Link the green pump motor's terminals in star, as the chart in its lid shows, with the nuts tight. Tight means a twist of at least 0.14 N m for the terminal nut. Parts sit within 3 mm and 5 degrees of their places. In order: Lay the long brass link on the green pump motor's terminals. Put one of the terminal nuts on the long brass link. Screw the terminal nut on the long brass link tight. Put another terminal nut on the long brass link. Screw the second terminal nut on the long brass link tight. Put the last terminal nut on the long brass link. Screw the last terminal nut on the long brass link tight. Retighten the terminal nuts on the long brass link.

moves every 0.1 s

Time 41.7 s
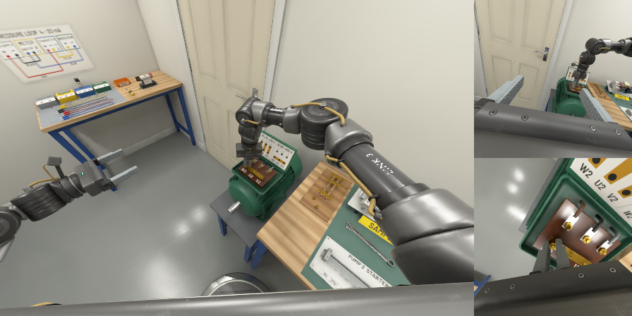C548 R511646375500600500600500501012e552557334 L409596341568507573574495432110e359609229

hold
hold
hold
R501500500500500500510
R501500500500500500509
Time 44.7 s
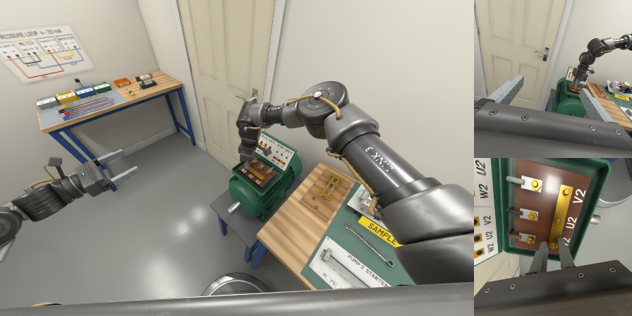C548 R512646375500600500475500403021e549548334 L409597341568507573574496432110e359609229

R500500500500438500500e499501500
R500500500500445500500e499501500
R500500500500456500500
R500499500500471500500
R500499500500486500500
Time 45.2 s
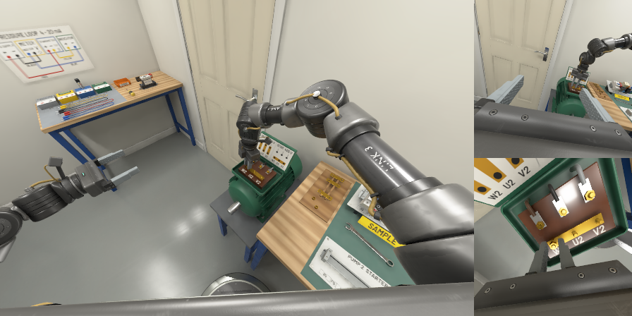C548 R511646375500600500547500412021e549547334 L409597341568507573574496432110e359610229

R500500499
hold
R500501500500500500479
R500500500
hold
hold
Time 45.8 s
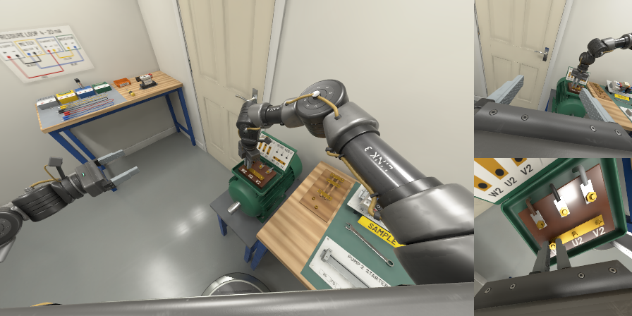C548 R511647375500600500549500413012e548547334 L409597341568507573574496432110e359610229

hold
hold
R500499500500512500500
R500500500500532500500
R500500500500550500500
R500500500500557500500
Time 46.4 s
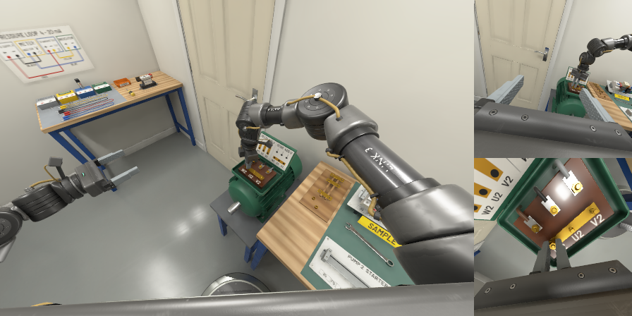C548 R511647375500600500515500401012e549549334 L409597341568507573574496432110e359610229

R500500500500559500500
R500500501500558500500
R500500501500558500500
R500500501500558500500
R500500501500558500500e501505500
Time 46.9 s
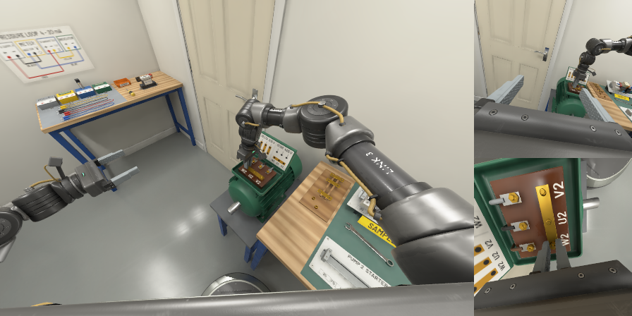C548 R511647375500600500426500433012e551556335 L409597341568507573574496432110e359610229

R500500501500558500500e500499500
R500500501500558500500e500497500
R501500501500558499500e498499500
R501500501500558499500
R501500501500558499500e498501500
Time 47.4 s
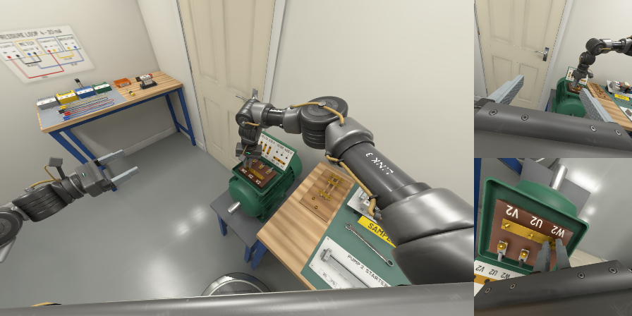C548 R511647375500600500403500524012e551556334 L409597341568507573574496432110e359610229

R501500501500558500500e500499501
R501500501500558500500e500496500
R501500501500559500500
R501500501500558499500e498501500
R502500501500558499500e499498499
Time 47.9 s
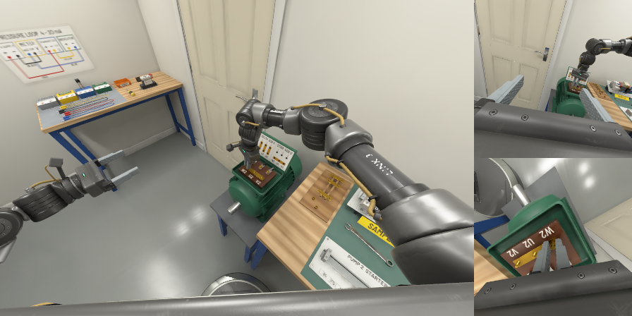C548 R511647375499600500466500594012e552557334 L409598341568507573574496432110e359610229

R502500501500558499500
R502500501500559500500e501499501
R502500501500558500500e500498501
R502500500500558500500e500497501
R502500500500558499500e499500500
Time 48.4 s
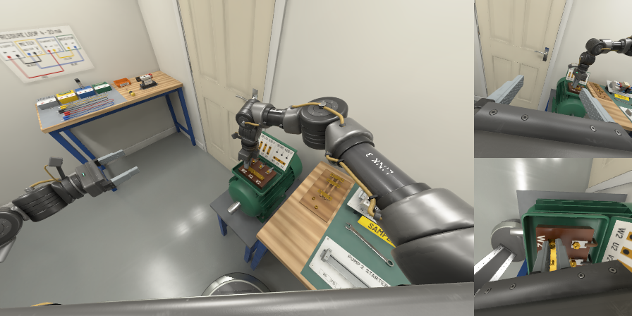C548 R511647375499600500559500581012e552556334 L409598341568507573574496432110e359610229

R502500500499558500500e499498501
R501500500499558500500
R501500500499558500500
R501500500500558499500
R501500500500546499500
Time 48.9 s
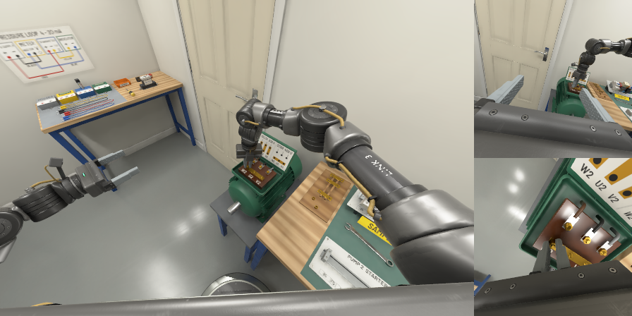C548 R511647375500600500600500496012e551559334 L409598341568507573574496432110e359610229

R501500500500526500500
hold
hold
hold
R501500500500500500510
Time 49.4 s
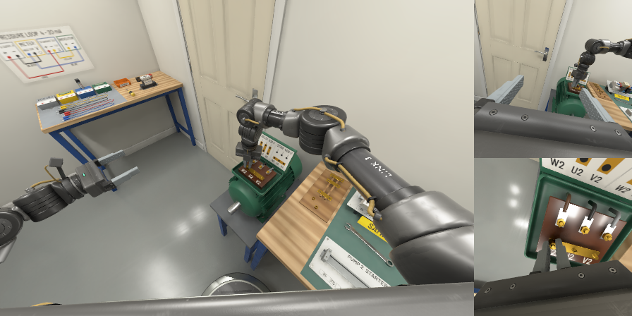C548 R511647375500600500596500473012e552561334 L409598341568507573574496432110e359610229

R501500500500500500509
hold
R500500499500499500500
R499500499500487500500
R499499500500465500500e497490501
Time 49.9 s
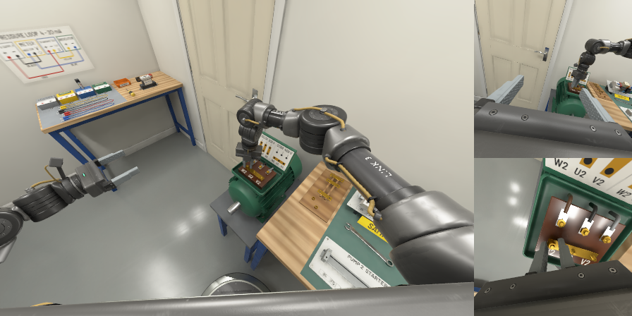C548 R511647375500600500599500484021e552560334 L409598341568507573574496432110e359610229

R499499500500447500500
R500499500500439500500e497483501
R500500499500438500500
R501500500500438500500
R501500500500438501500e498484500
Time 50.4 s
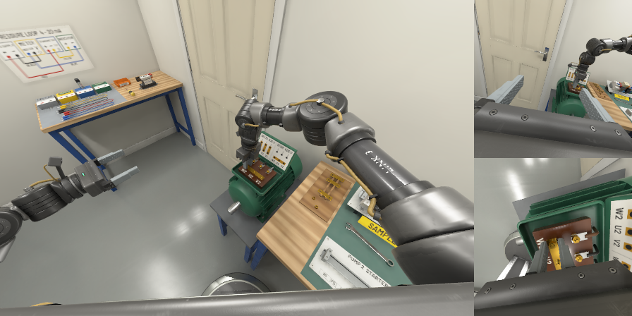C548 R511647375500600500566500576021e550553334 L409597341568507573574496432110e359610229

R501500500500438500500
R500499500500438500500
R499500499500438500500e497495501
R500500500500438501500e501498500
R501500500500437501500e503500501
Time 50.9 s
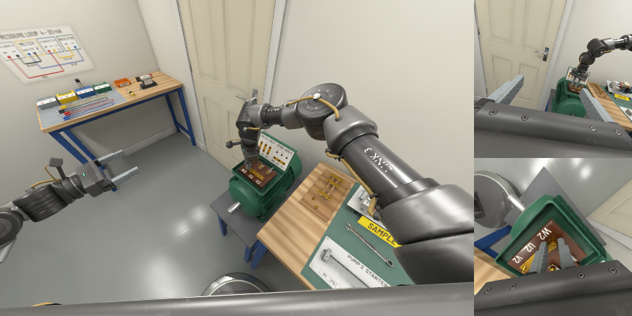C548 R512647375500600500467500595021e549549334 L409598341568507573574496432110e360610229

R501500500500438500500e500499501
R500500500501438500500e500501499
R500499500501438500500e501499500
R500499500500438500500e500500501
R501501500500438500500e499500499
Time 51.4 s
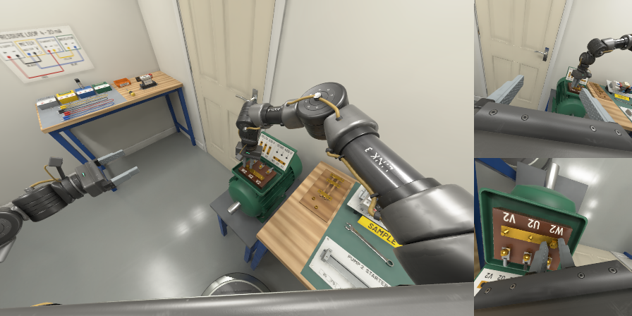C548 R511647375500600500402500519021e549548334 L409597341568507573574496432110e359610229

R500500500500438500500e500500501
R500499500500437501500e502500500
R500500500500438500500e500500501
R500500500500438500500e499500500
R500500500500438500500e498498500
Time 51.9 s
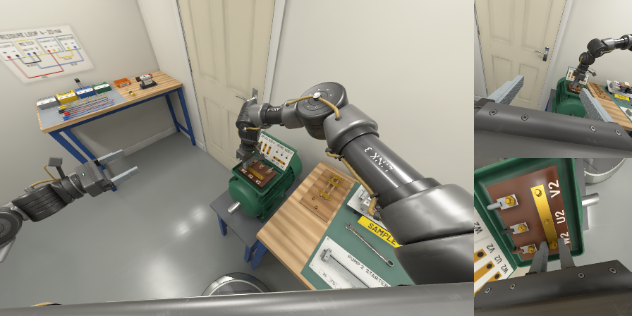C548 R511647375500600500434500424021e549548334 L409597341568507573574496432110e359610229

R500500500500438501500e502501500
R500500500500438500500e500500501
R501500500500445500500e500501500
R500499500500455500500
R500499500500471500500
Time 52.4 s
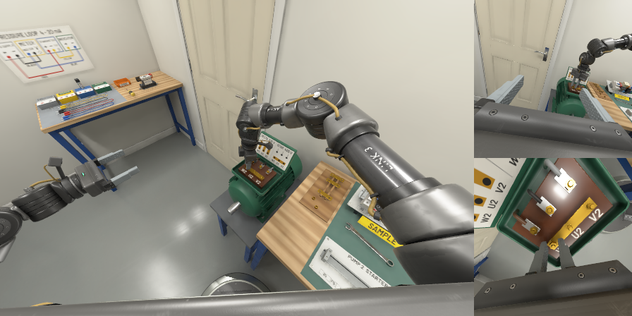C548 R511647375500600500519500402021e549548334 L409597341568507573574496432110e359610229

R500500500500486500500
hold
hold
R500500500500500500479
hold
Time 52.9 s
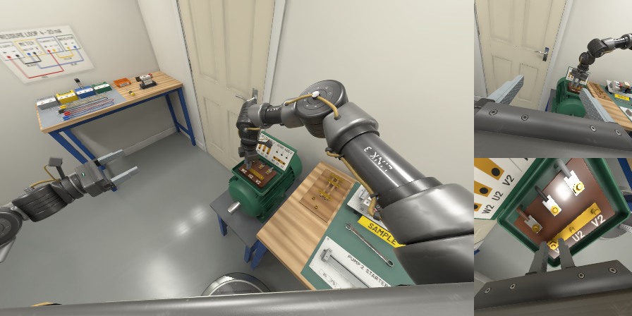C548 R511647375500600500526500403020e548547334 L409597341568507573574496432110e359610229

hold
hold
hold
hold
R500500500500512500500
R500500500500534500500
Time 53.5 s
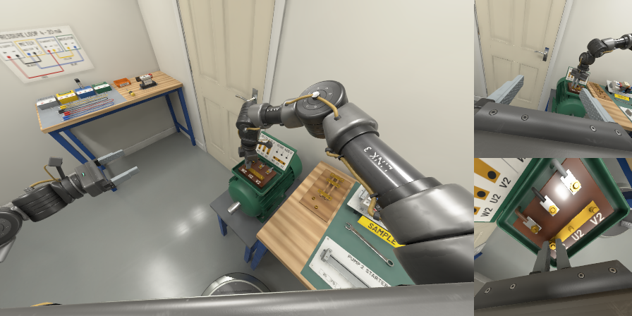C548 R511647375500600500516500401012e548547334 L409597341568507573574496432110e359610229

R500500500500552500500
R500500500500560500500
R500500501500561500500
R500500501500561500500
R500500501500560500500
